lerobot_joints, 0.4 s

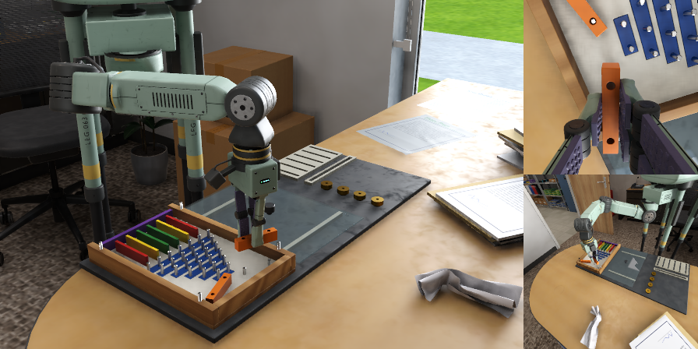R joints 25 109 -91 82 -71 92 129, 771 176 105, 0 0 -100, -95 -32 0, 13. Torso joints 530. Base. Camera 1732 -3 668, -89 18 -42, 21 98 -1
{"j1.pos": 24.6, "j2.pos": 108.7, "j3.pos": -90.8, "j4.pos": 82.2, "j5.pos": -71.3, "j6.pos": 91.8, "j7.pos": 129.3, "grip.pos": 11, "t1.pos": 530.3, "forward.pos": 0.0, "left.pos": 0.0, "turn_left.pos": 0.0}

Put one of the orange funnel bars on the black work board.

{"j1.pos": 23.4, "j2.pos": 109.2, "j3.pos": -90.3, "j4.pos": 83.5, "j5.pos": -70.9, "j6.pos": 91.9, "j7.pos": 129.8, "grip.pos": 6, "t1.pos": 530.4, "forward.pos": 0.2, "left.pos": 0.0, "turn_left.pos": 0.0}
